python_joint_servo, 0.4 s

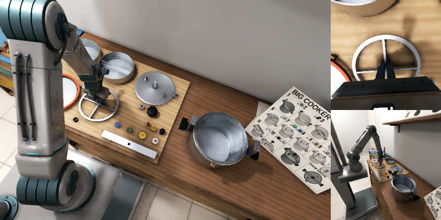R joints -18 39 2 124 -5 17 24, 440 136 804, -1 0 -100, -1 -100 0, 5. Torso joints 533. Base. Camera 100 -247 1626, 46 7 -88, 36 -93 11
arm.servo_j([-0.308, 0.689, 0.040, 2.168, -0.081, 0.292, 0.423])
arm.gripper.move(0.005)
torso.move(0.533)
base.move(0.000, 0.000, 0.000)

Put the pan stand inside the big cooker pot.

arm.servo_j([-0.299, 0.583, 0.053, 2.181, -0.073, 0.385, 0.416])
arm.gripper.move(0.000)
